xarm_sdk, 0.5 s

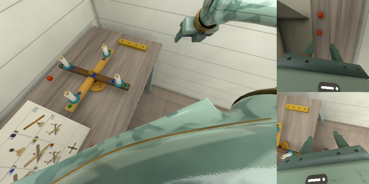R 412 -380 317, 47 -17 -86, -35 -94 -1, 68. L 316 499 169, -14 23 -96, 84 54 0, 48. Base. Camera 99 -25 639, 43 -18 -89, -39 -92 0
right.set_servo_cartesian([412.3, -379.7, 316.9, -179.6, -30.2, -20.5])
right.set_gripper_position(529)
left.set_servo_cartesian([316.3, 498.8, 168.6, 179.9, -15.6, 122.4])
left.set_gripper_position(373)
base.move(0.0, 0.0, 0.0)

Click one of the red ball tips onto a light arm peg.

right.set_servo_cartesian([412.3, -379.8, 316.8, -179.7, -30.2, -20.5])
left.set_servo_cartesian([244.2, 571.6, 95.8, 179.9, -15.4, 139.6])
base.move(0.1, -0.1, 0.0)
